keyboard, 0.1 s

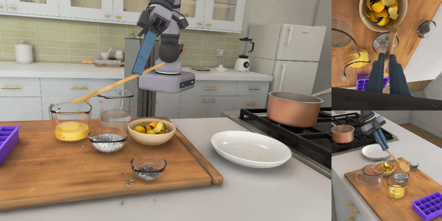R -71 85 675, -26 87 -42, 37 -31 -88, 10. Camera 303, 2 27 96, 100 -6 0

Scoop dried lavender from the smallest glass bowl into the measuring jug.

> d2 f3 s1 i2 q3 j2 x10
